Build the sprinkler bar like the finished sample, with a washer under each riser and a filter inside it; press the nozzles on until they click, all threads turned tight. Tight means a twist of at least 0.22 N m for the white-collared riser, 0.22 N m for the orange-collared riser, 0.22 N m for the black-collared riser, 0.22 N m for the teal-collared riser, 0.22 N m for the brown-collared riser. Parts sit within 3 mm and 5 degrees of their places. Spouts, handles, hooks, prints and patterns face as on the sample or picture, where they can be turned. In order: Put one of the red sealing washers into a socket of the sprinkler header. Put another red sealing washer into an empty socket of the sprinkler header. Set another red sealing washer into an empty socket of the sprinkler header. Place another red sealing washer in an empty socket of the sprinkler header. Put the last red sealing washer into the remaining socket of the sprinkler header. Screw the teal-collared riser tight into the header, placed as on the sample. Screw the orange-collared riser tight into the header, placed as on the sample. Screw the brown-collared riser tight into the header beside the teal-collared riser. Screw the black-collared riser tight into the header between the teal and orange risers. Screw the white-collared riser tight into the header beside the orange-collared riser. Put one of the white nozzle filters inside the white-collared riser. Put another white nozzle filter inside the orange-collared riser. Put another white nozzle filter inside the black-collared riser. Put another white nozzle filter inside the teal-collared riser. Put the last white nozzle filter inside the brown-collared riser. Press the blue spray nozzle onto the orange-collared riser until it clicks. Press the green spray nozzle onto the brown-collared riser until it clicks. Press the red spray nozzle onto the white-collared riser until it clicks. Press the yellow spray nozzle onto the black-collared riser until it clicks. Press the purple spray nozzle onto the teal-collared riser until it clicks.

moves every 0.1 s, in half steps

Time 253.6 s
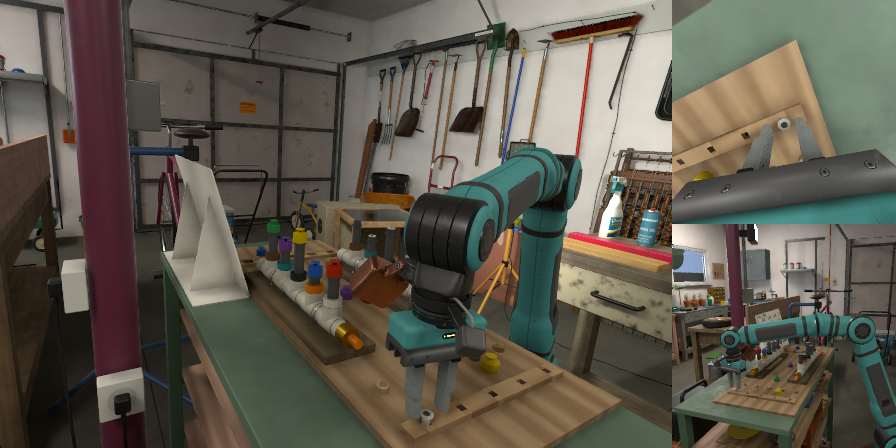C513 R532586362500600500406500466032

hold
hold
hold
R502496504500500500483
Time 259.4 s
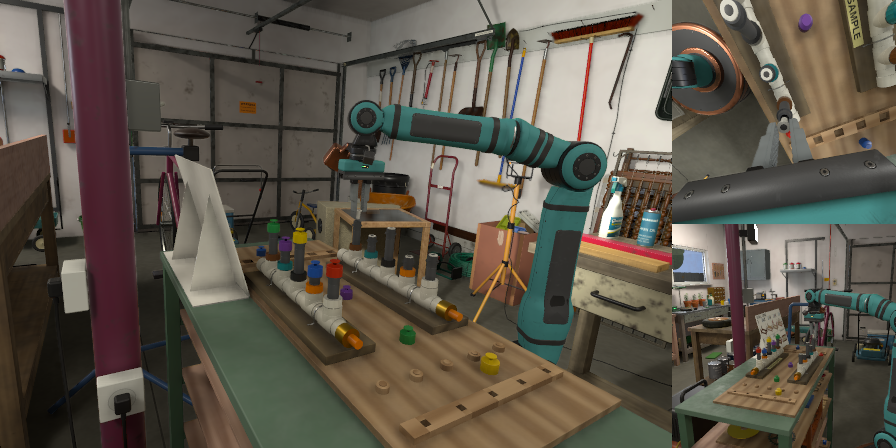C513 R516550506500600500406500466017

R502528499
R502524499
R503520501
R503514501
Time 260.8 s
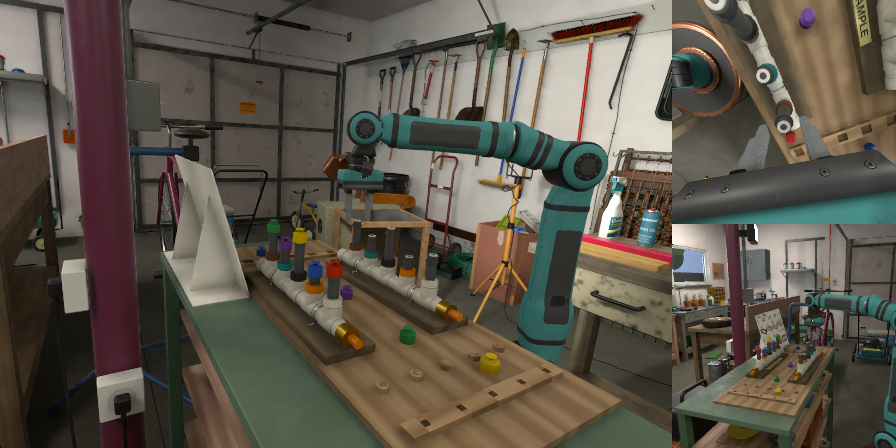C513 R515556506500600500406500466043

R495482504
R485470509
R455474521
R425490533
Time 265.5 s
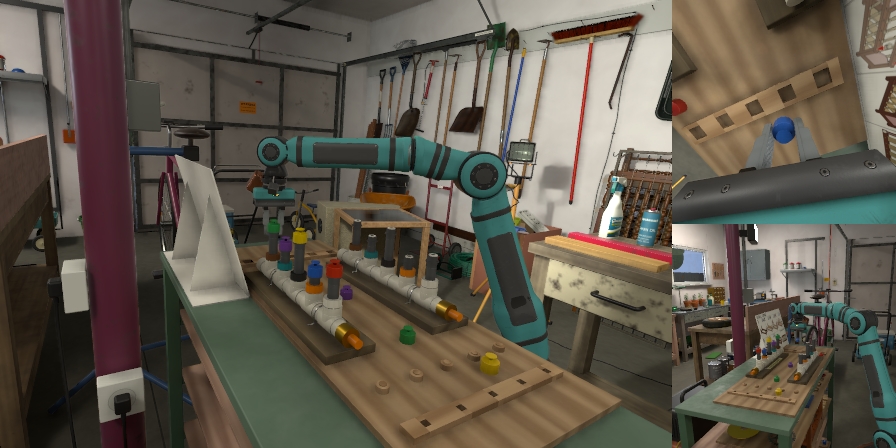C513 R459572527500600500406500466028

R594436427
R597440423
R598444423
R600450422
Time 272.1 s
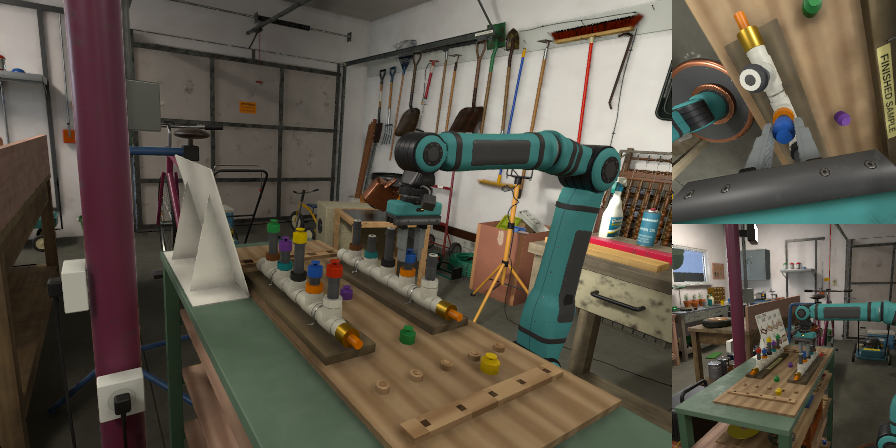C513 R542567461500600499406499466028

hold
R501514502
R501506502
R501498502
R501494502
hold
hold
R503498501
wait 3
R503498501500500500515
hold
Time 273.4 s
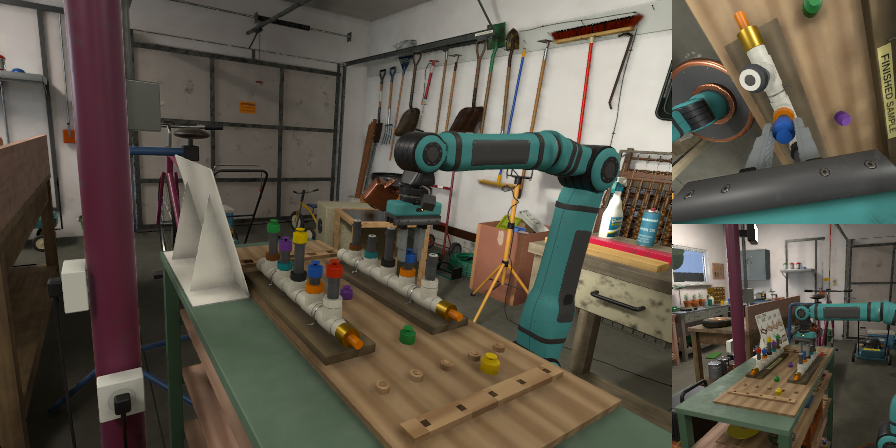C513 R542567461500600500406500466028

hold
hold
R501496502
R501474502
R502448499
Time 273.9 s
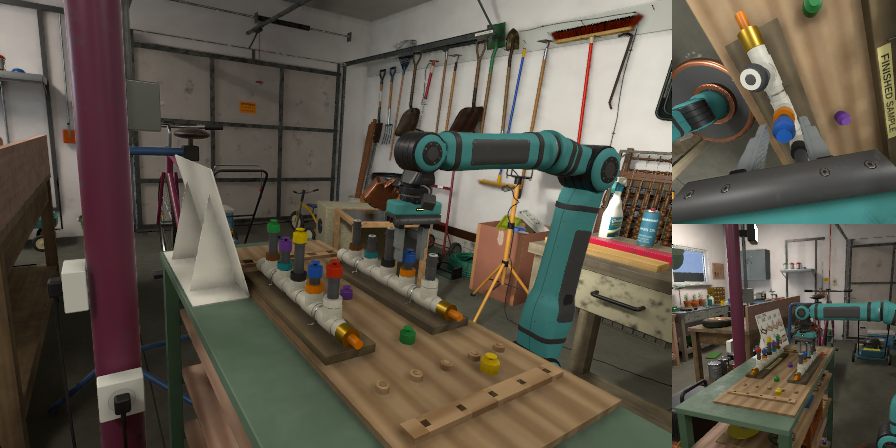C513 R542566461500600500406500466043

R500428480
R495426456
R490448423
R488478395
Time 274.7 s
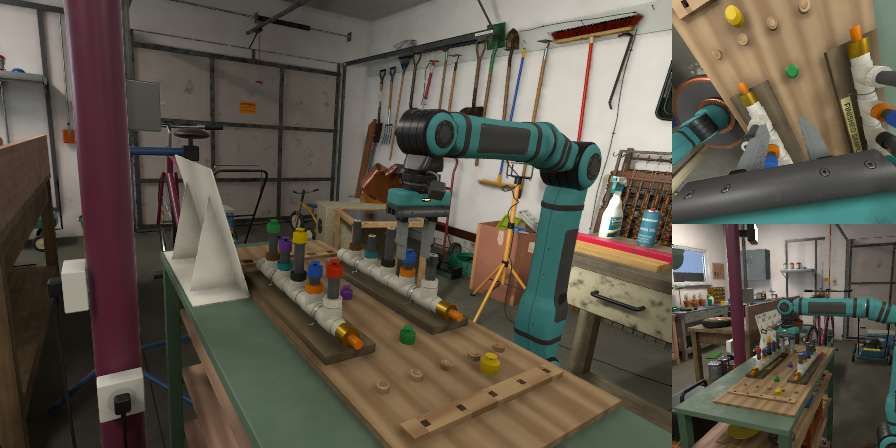C513 R538557435500600500406500466043

R490588414
R493596435
R497586461
R500566480
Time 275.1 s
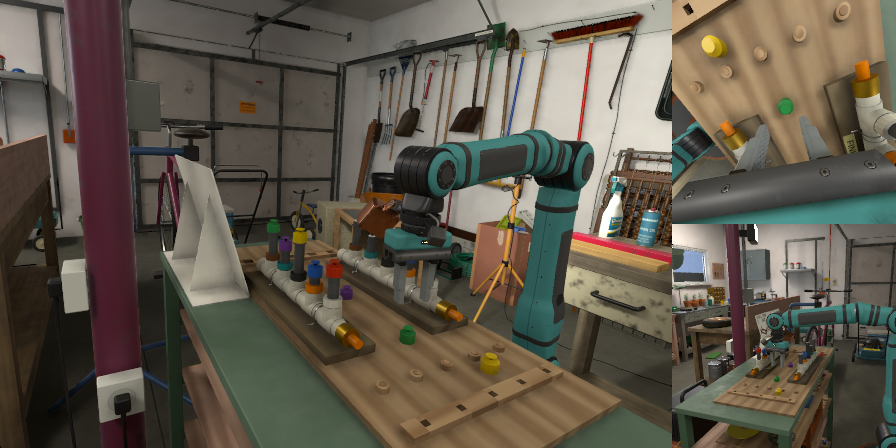C513 R536575419500600500406500466043

R501540493
R500520500
R501508502
hold
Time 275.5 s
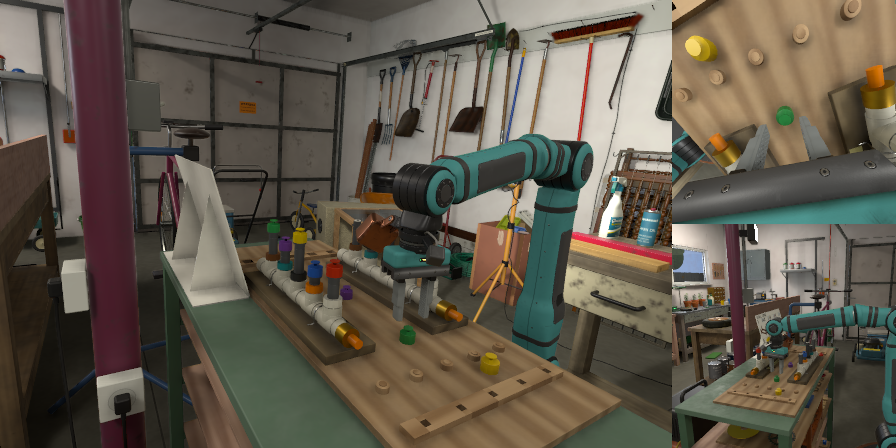C513 R536581418500600500406500466043

hold
hold
R500518500
R498536501
R498548501
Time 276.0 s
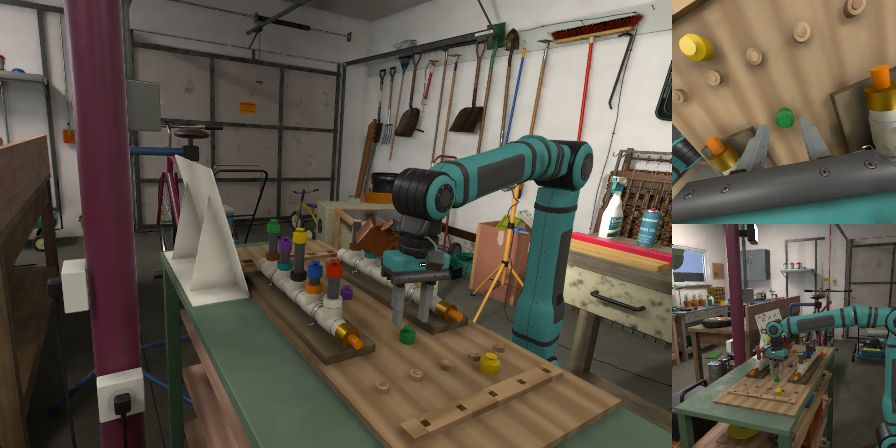C513 R536584418500600500406500466043

R500544500
R501534502
R501522502
hold
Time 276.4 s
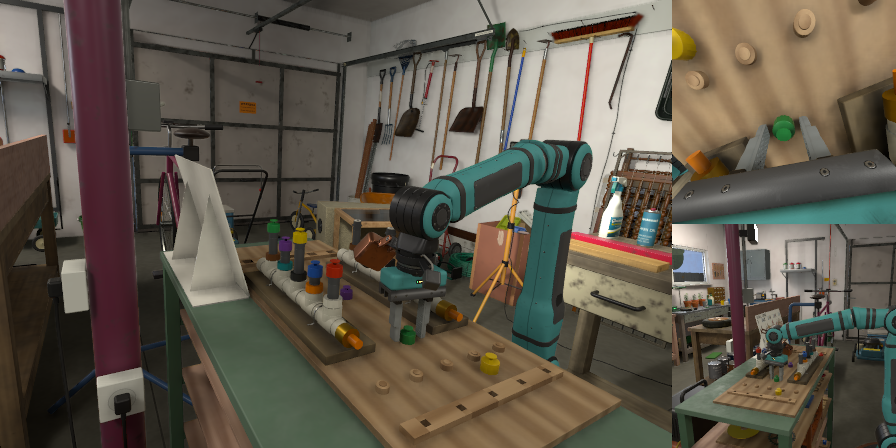C513 R536591418500600500406500466043

R503502501
hold
hold
hold
R501498502500500500460
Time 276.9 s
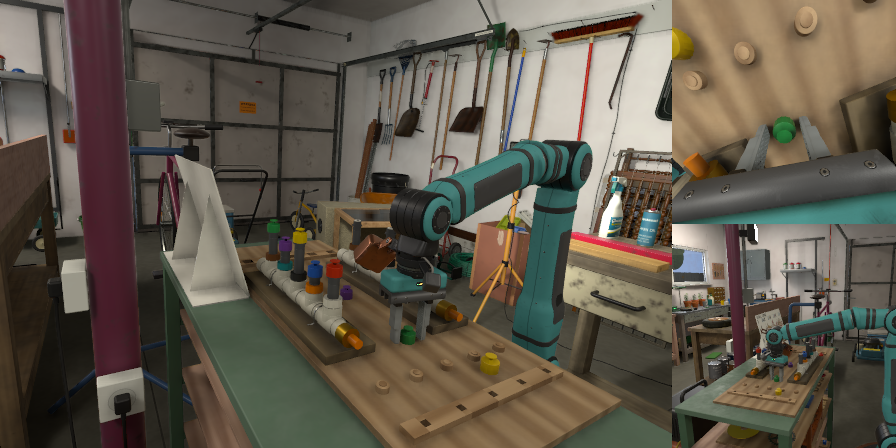C513 R536592418500600500406500466043

R501498502500500500460
R501498502500500500472
hold
R501494502
R501472502
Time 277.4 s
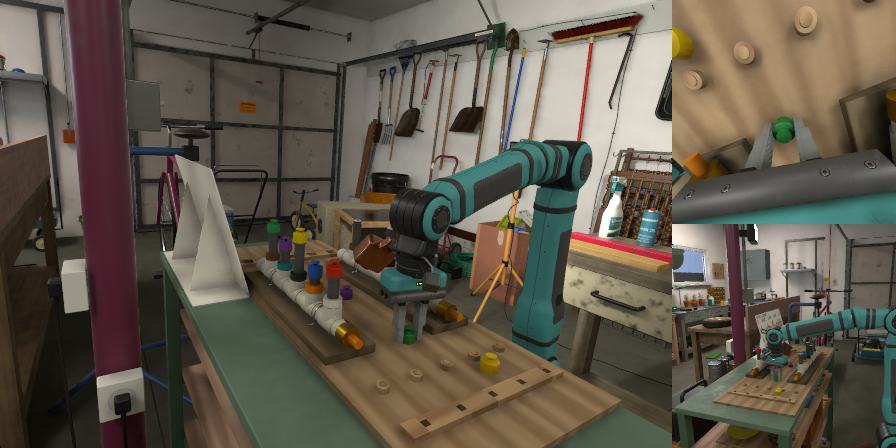C513 R536591418500600500406500466028

R500446509
R496420529
R491406551
R484404574
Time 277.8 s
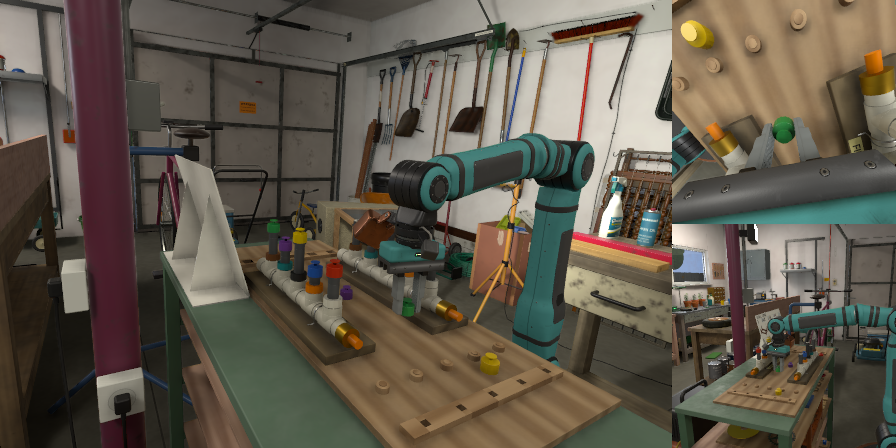C513 R535577424500600500406500466028

R482410588
R481420600
R479428605
R478434608
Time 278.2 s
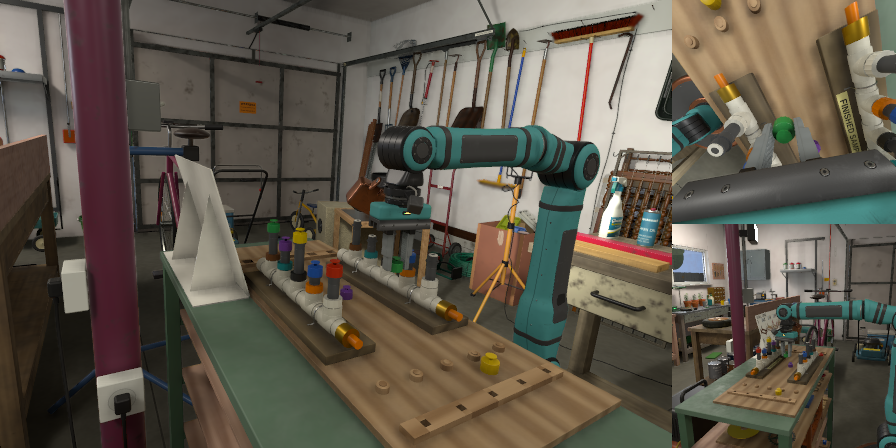C513 R531563441500600499406500466028

R477438610
R476442613
R474446614
R475450616
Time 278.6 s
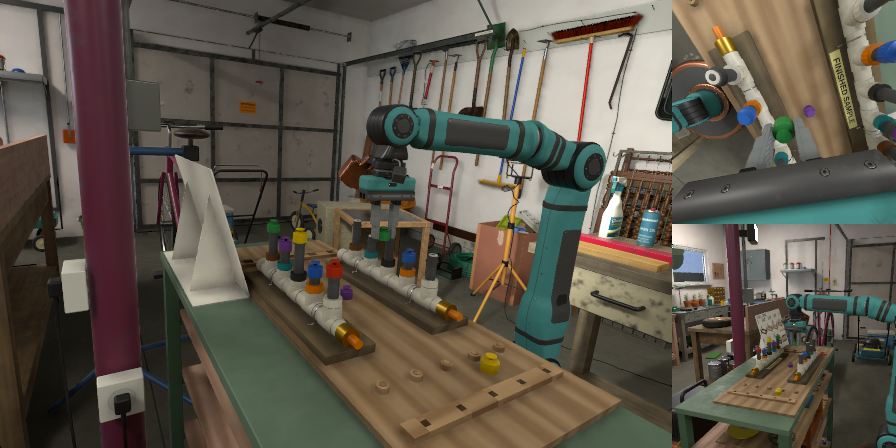C513 R526553461500600499406500466028

R476454618
R477458619
R475462620
R473466621
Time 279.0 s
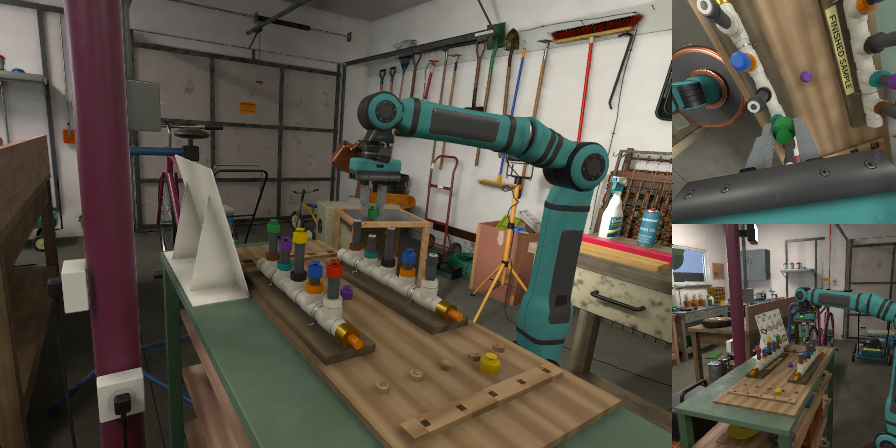C513 R521546482500600499406500466028

R475474620
R475486616
R479500605
R485514576
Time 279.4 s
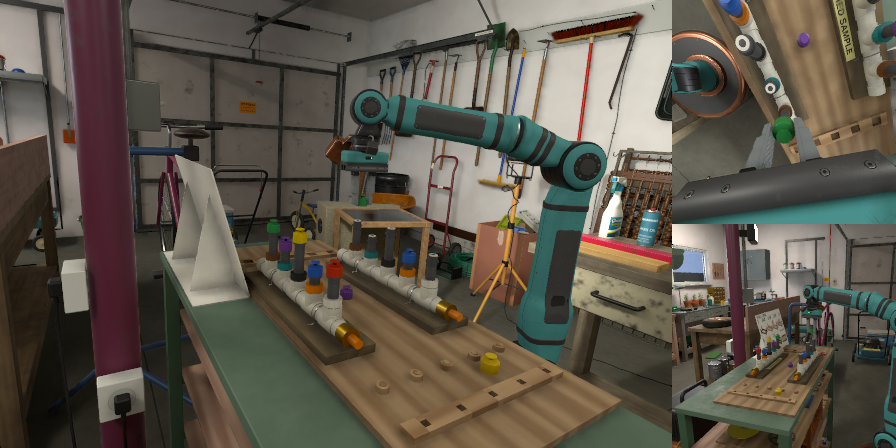C513 R516544502500600499406500466028

R492524548
R497522521
R499516507
hold
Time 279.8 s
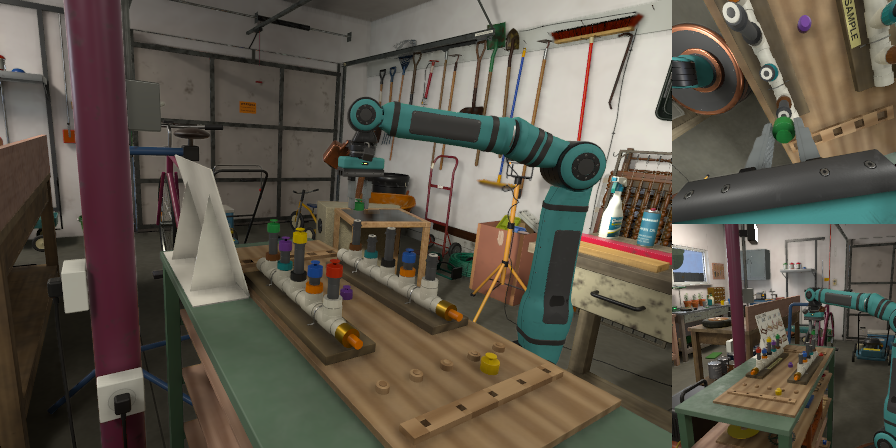C513 R515548506500600500406500466028

R502502499
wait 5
R504498498
hold
hold
hold
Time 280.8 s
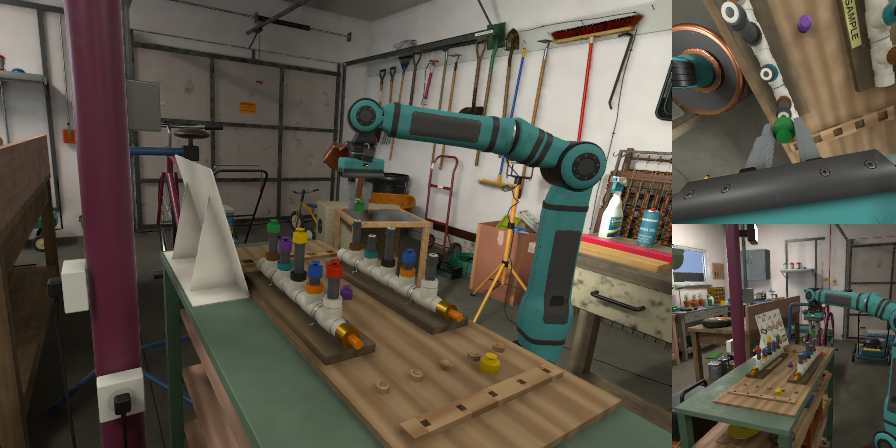C513 R515548506500600500406500466028

R504512498
R505524497
R505532497
R504530500
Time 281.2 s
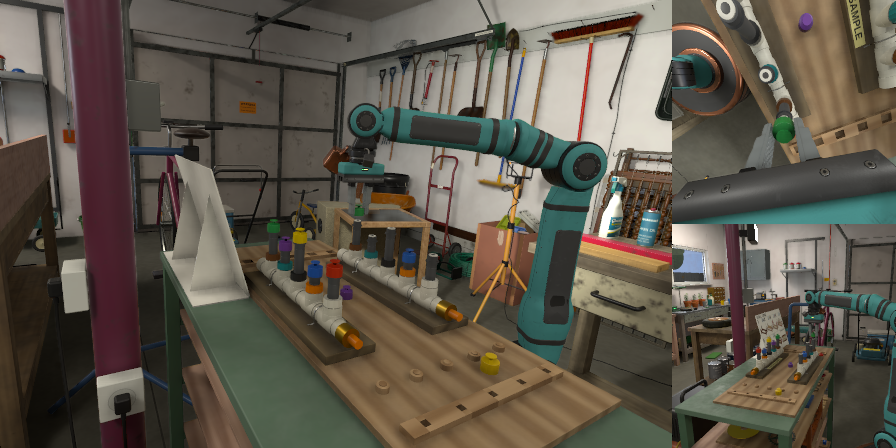C513 R516552506500600500406500466028

R503522501
R503514501
R502508499
R504508498
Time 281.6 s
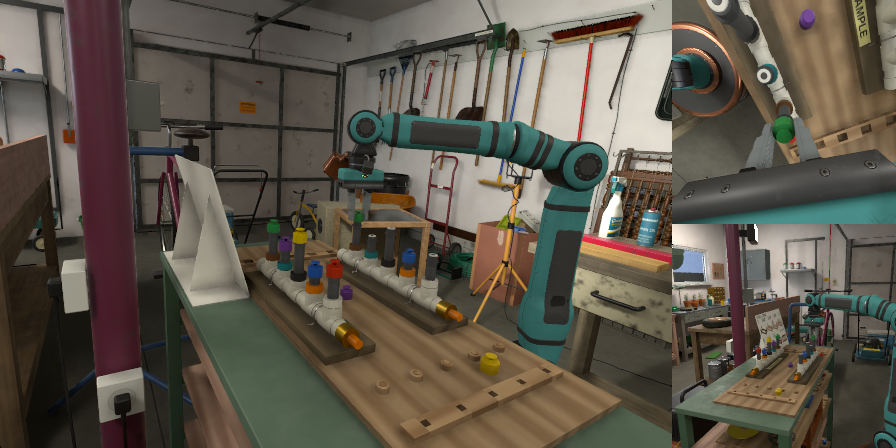C513 R516555506500600500406500466028

hold
hold
R503504501
R504502503
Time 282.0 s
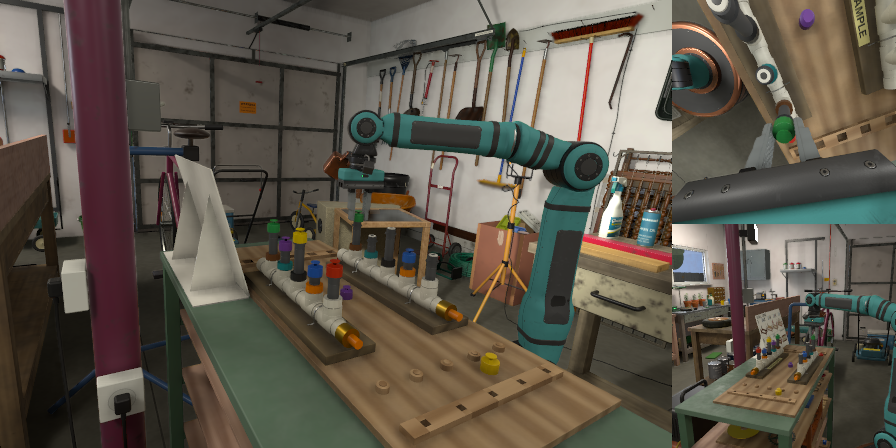C513 R516555506499600500406499466028

R505500502
R506500499
R505500497
R505500496
R502500495
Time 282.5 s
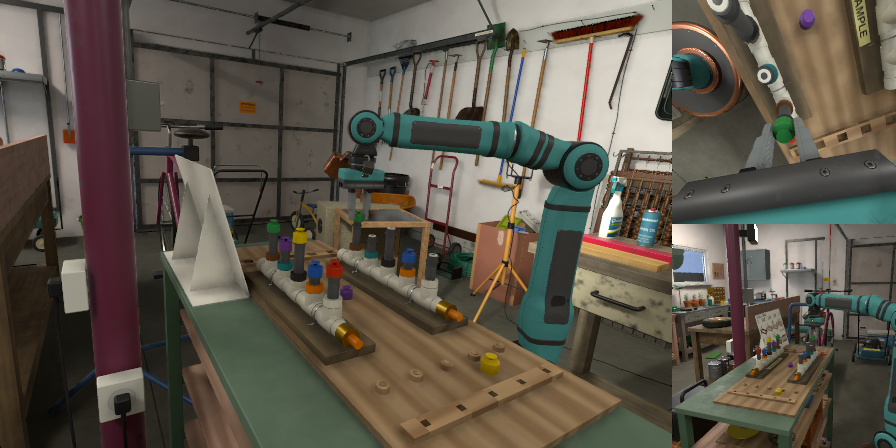C513 R516555506500600500406500466028

R498500496500500500500
R498500501
R500500504
R503500505
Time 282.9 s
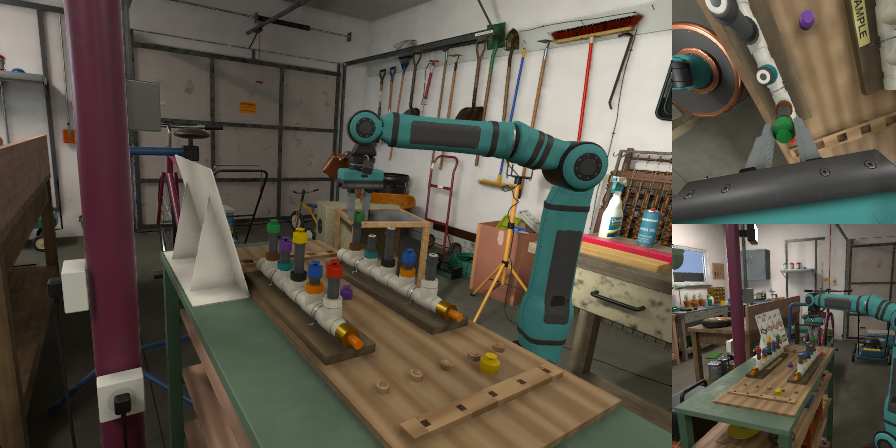C513 R515555506500600500406500466028

R504502505
R505504502
R505506497
hold
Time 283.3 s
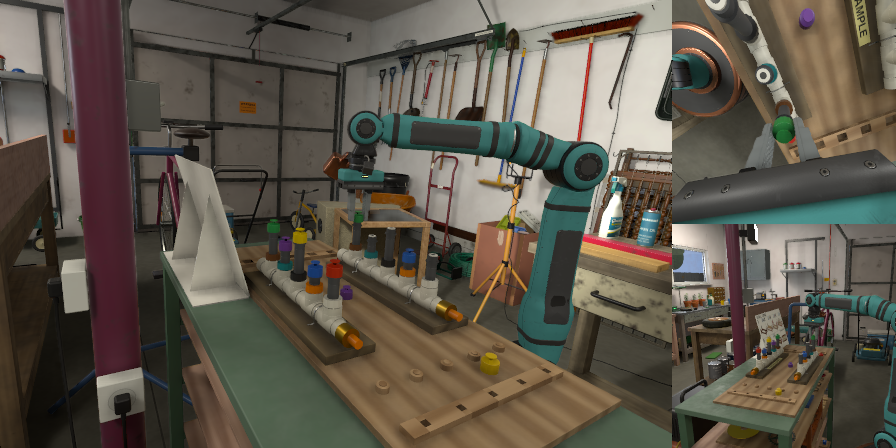C513 R516556506499600500406499466028

hold
hold
R504514498
R504522498
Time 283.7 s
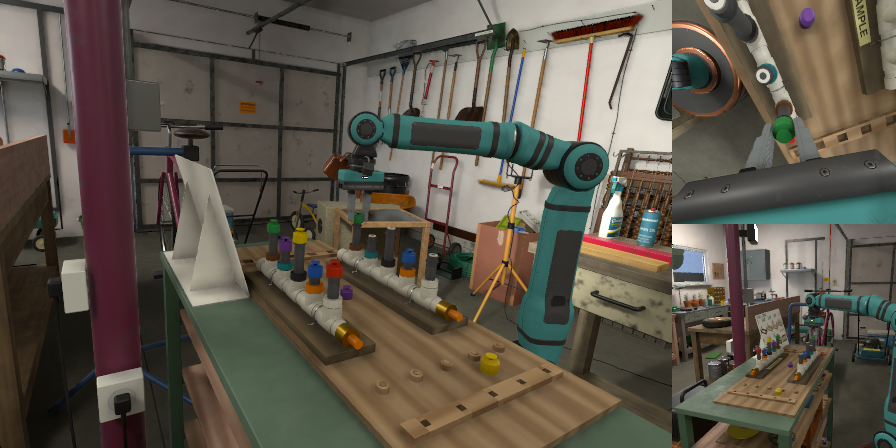C513 R515556506499600500406499466028

R504528500
R504530500
R504530500
hold
R504514500
R504504500
R504498500
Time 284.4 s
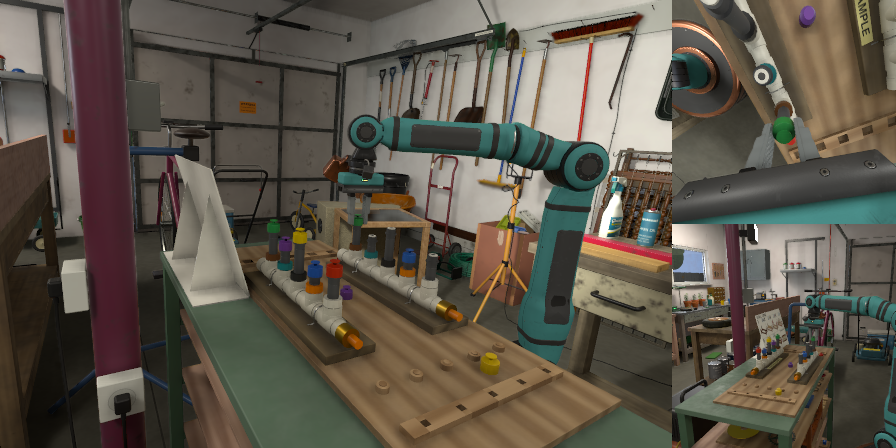C513 R515558506499600500406499466028

R504494500
R504492500
hold
hold
R504498500
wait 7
R502498499500500500515
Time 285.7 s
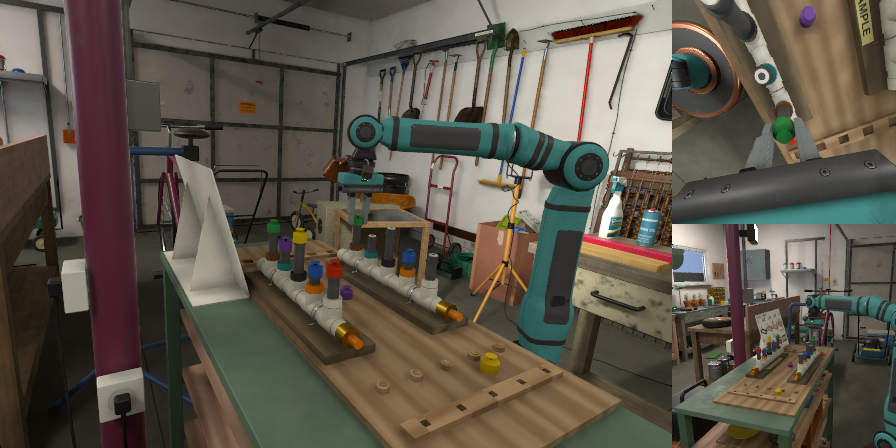C513 R515558506500600500406500466030

hold
hold
R502482499
R504456500
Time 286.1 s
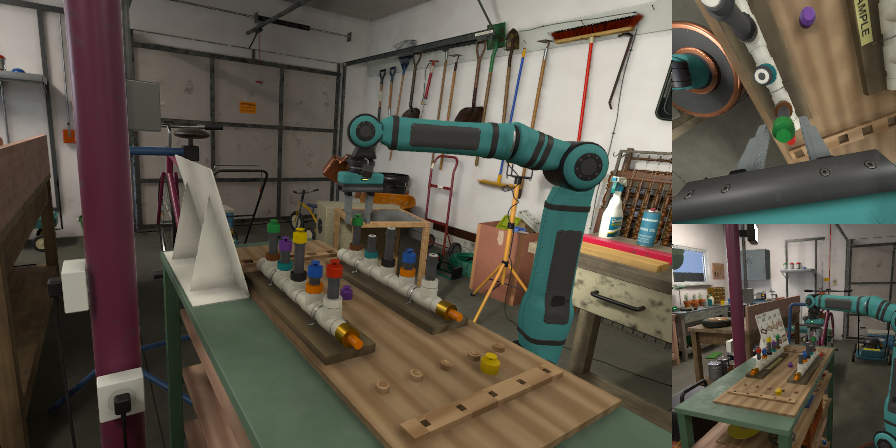C513 R515556506500600500406500466043

R501448511500504500500
R496460529500508500500
R486498555500520500500
R479536578500532500500
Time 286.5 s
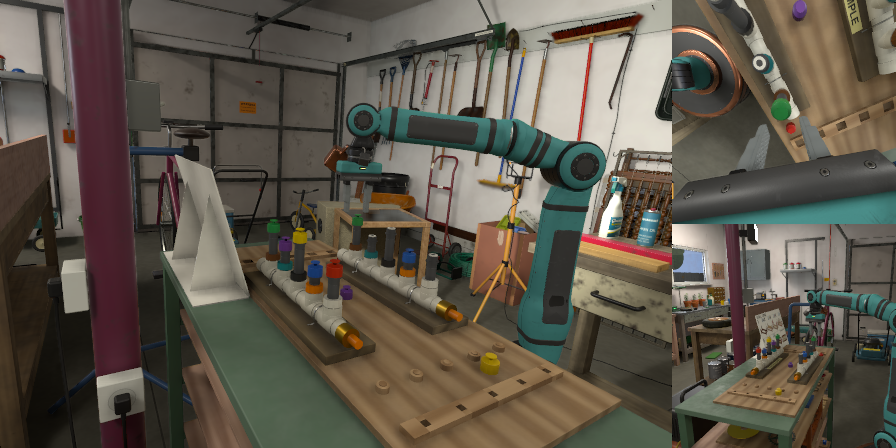C513 R514552512500600500404499474043

R476570591500540500500
R475588592500546500500
R480598580502546499500
R485600567502542499500
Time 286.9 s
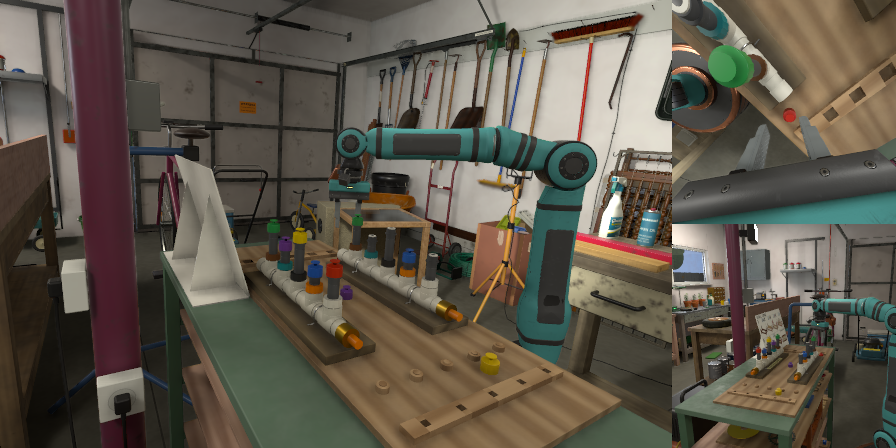C513 R509568528500600499400500501043

R491590546503532501500
R495570527501522502500
R499544512501512502500
R502522504
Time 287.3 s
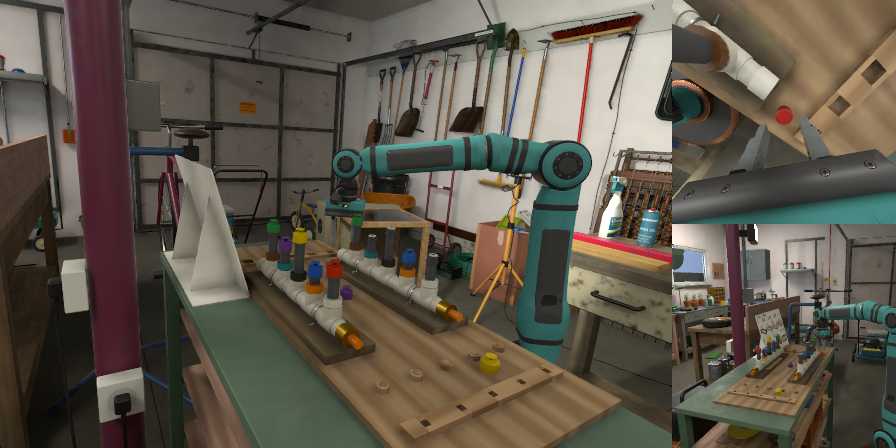C513 R508580533500600500401500514043

R503510501
hold
hold
hold
R504516498
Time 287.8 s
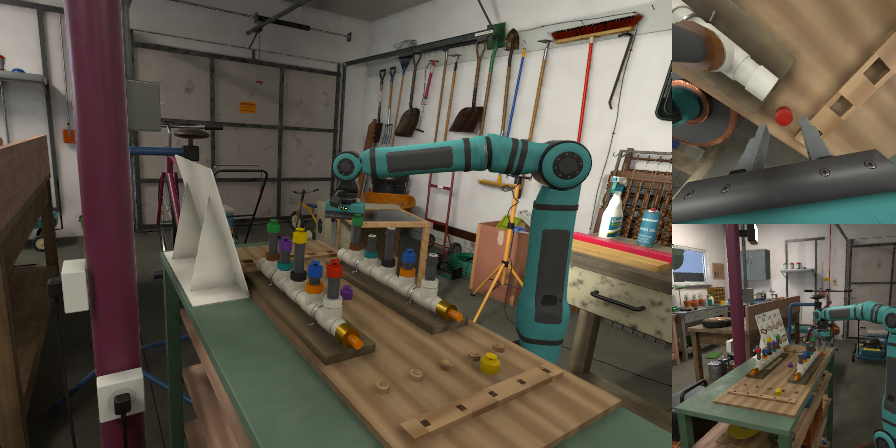C513 R508581533499600500401500514043

R504536498
R504546498
R502544499
R502532499
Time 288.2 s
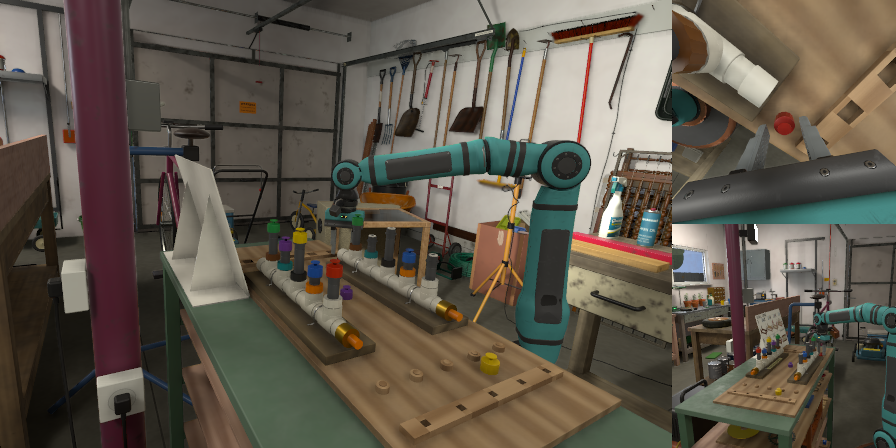C513 R508588533500600500401500514043

R502522499
R502510499
hold
hold
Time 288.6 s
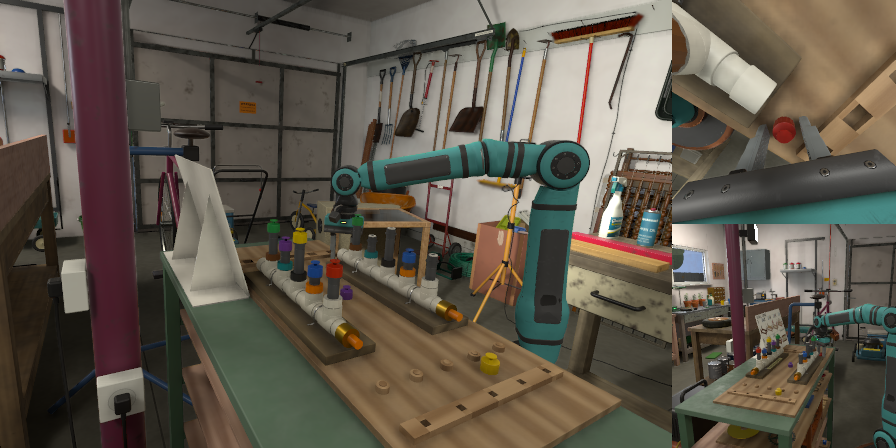C513 R508591533500600500401500514043

hold
R504496498500500500460
R504496498500500500460
R502498499500500500460
R502498499
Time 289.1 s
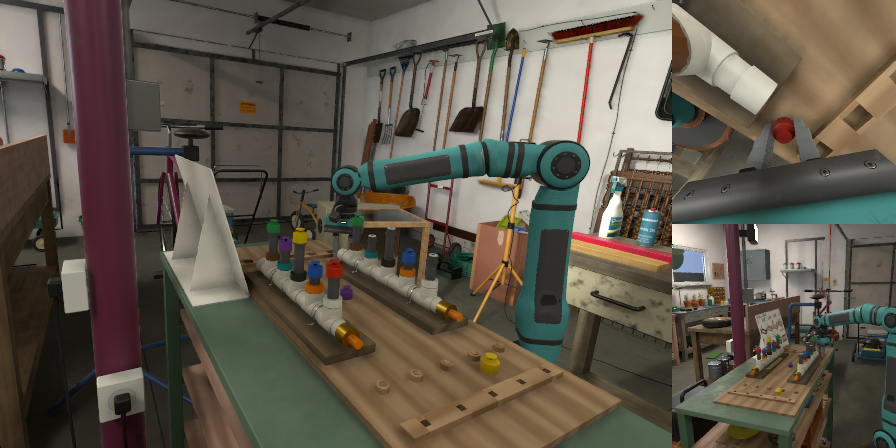C513 R508591533500600500401500514028

R502494499
R502468499
R504438498
R506402493
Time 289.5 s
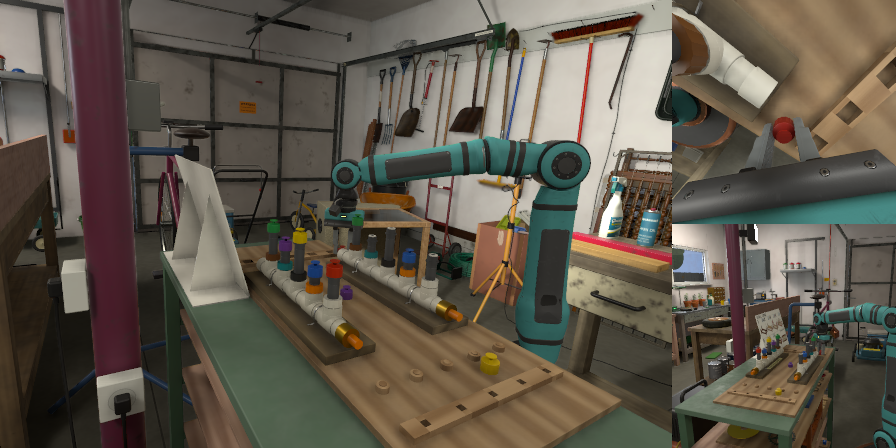C513 R508585532500600500401500514028

R511380486
R516368473
R521368461
R530376446
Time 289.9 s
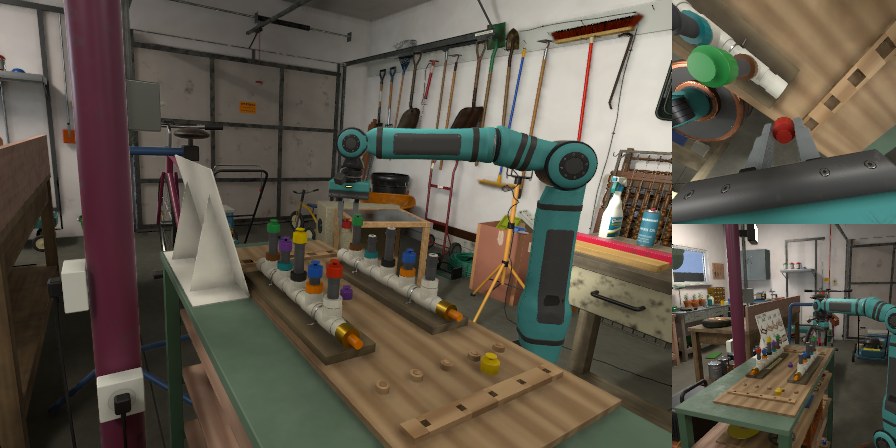C513 R510562527499600500401499514028

R536388432
R543402418
R549414406
R554430395
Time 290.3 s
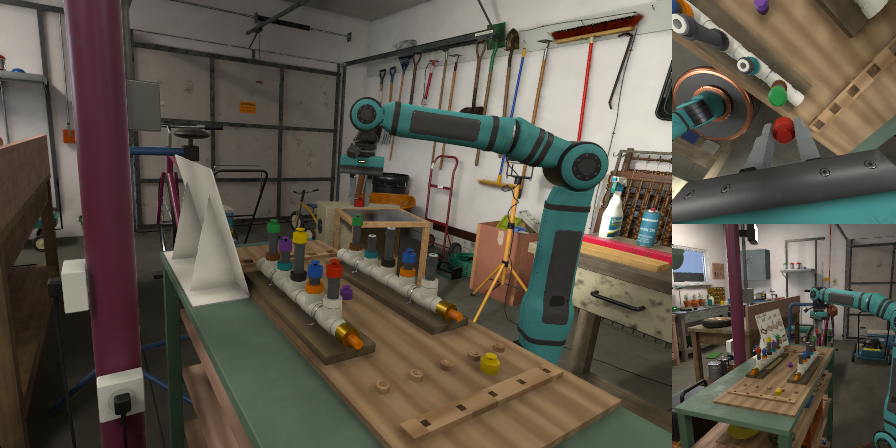C513 R518545513499600501401499514028

R558446389
R562460382
R563472380
R562486378
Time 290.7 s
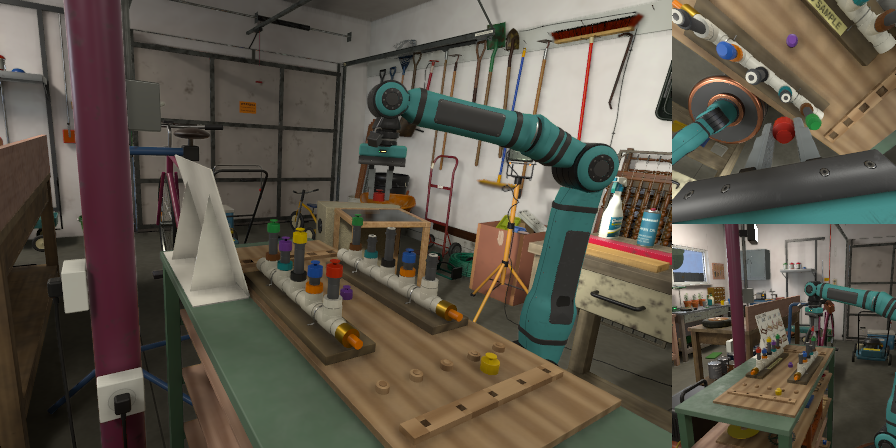C513 R528538492499600501401499514028

R563496375
R563506375
R564512377
R563522380
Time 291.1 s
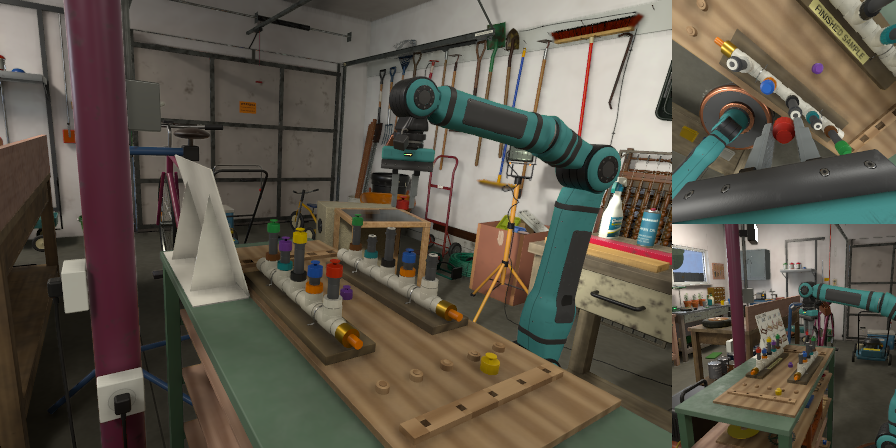C513 R538539472499600501401499514028

R561530381
R557536387
R552540398
R539540424
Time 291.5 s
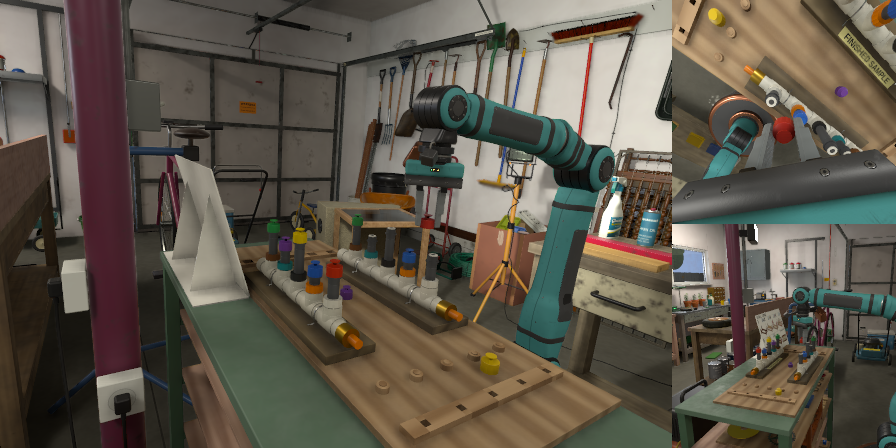C513 R549546450499600501401499514028

R527536450
R515526475
R506516490
R502508499
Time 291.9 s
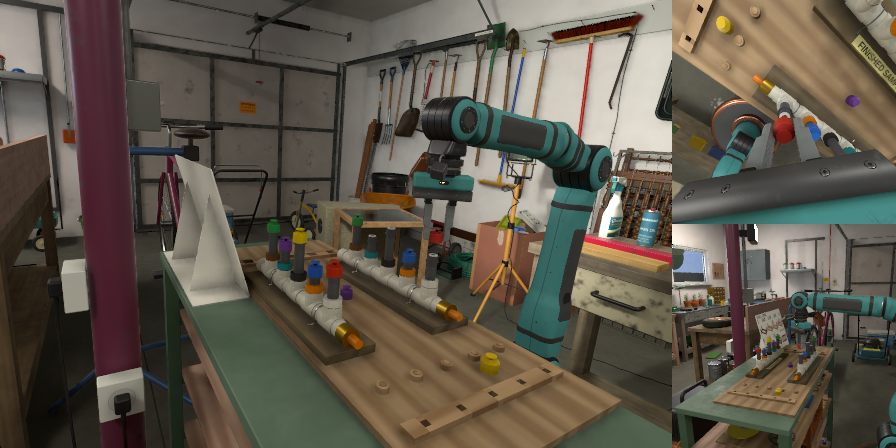C513 R551550446500600500401500514028

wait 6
R501498502
hold
hold
R501514502
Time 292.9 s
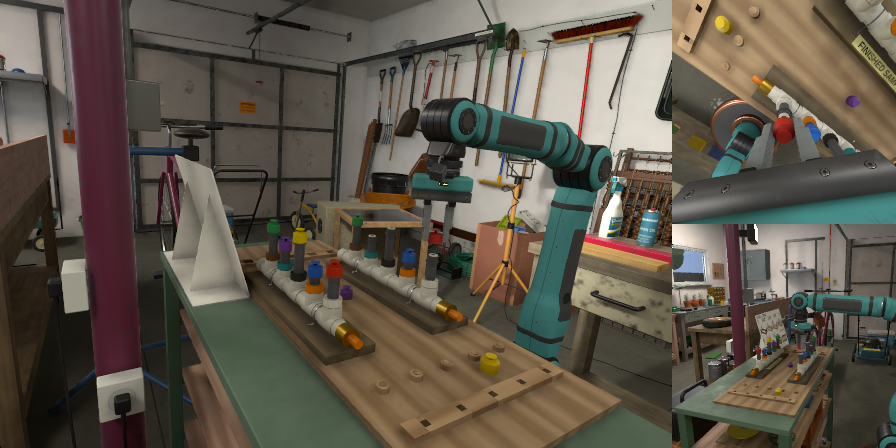C513 R551551446500600500401500514028

R501526502
R502534504
R502530504
R501522502
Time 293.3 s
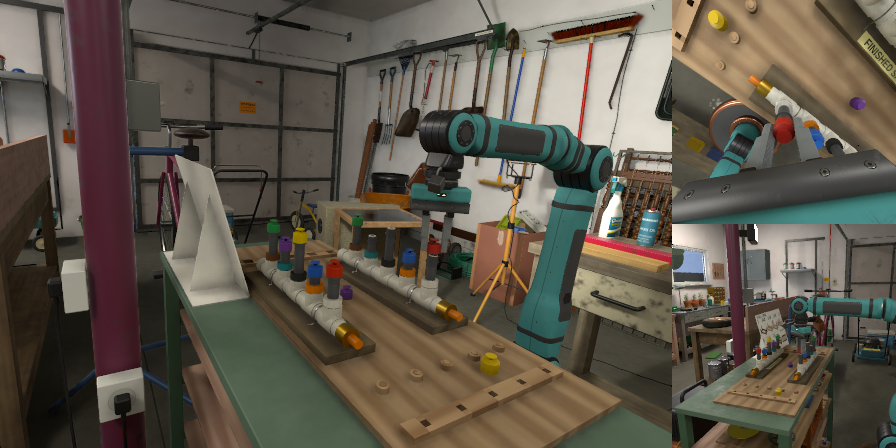C513 R551557446500600500401500514028

R501516502
R500510500
R501510502
hold
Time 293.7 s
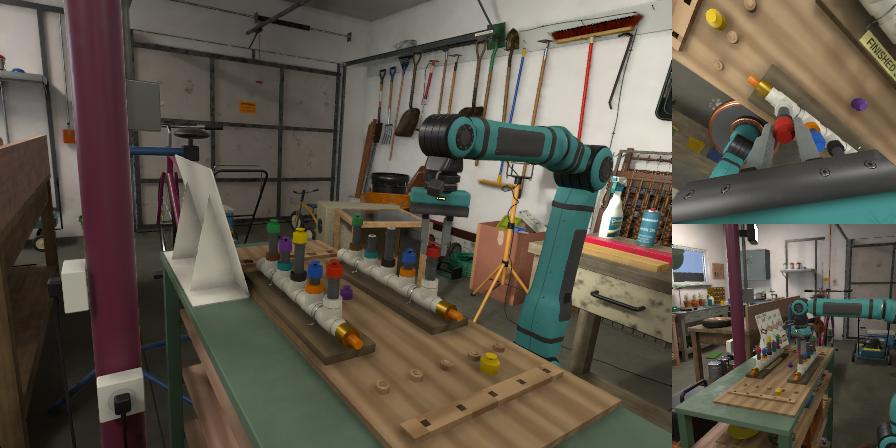C513 R551558446500600499401500514028

R501510502502500499500
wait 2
R502506504
R503502505
R504502503
R505502502
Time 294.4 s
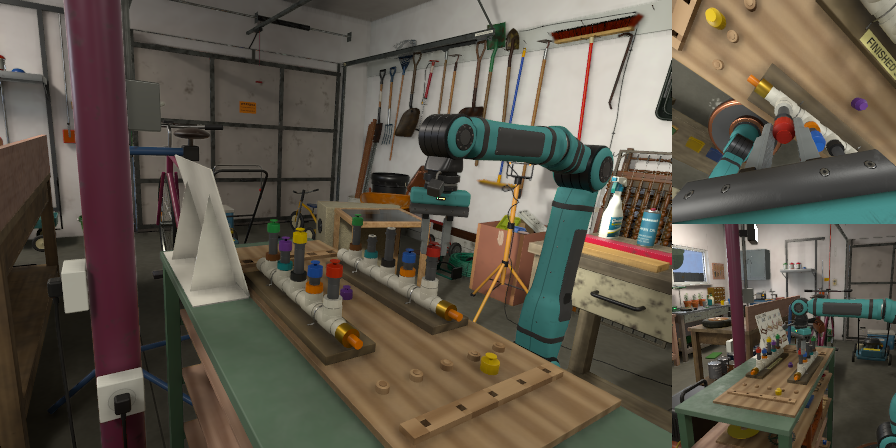C513 R551558446500600500401500514028

R504502498
R503502496
R500502496
R496502497
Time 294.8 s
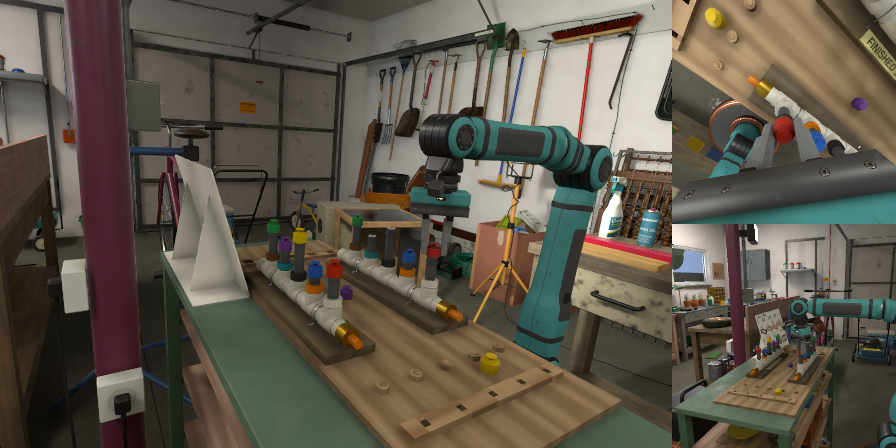C513 R551558446500600500401500514028

R496502502
R498500505
R501500506
R503500507
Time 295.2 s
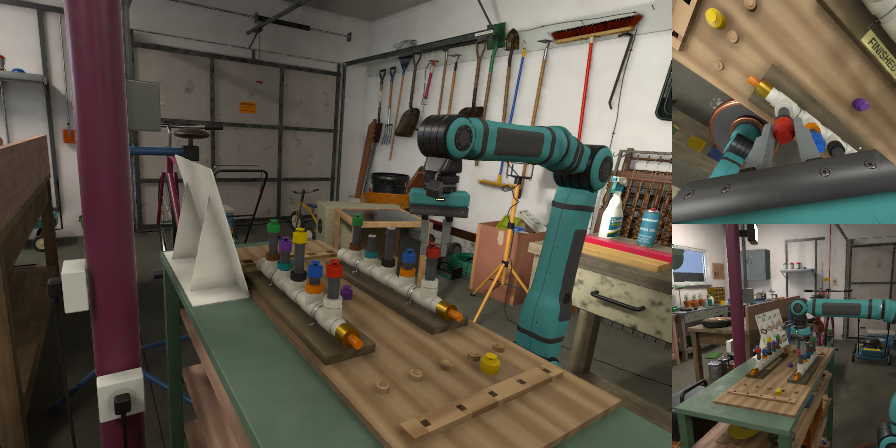C513 R551558446501600500401501514028

R503504505
R503506501
hold
R501506502
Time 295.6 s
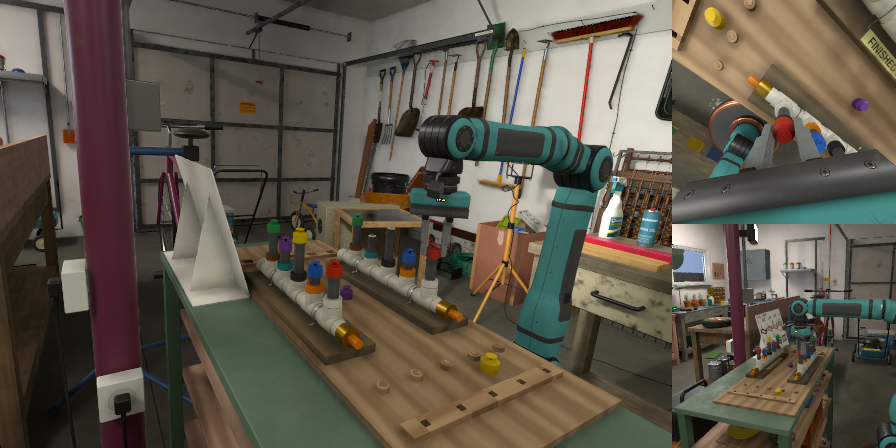C513 R551559446500600500401500514028

R501506502
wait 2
R501514502
R501522502
R501528502
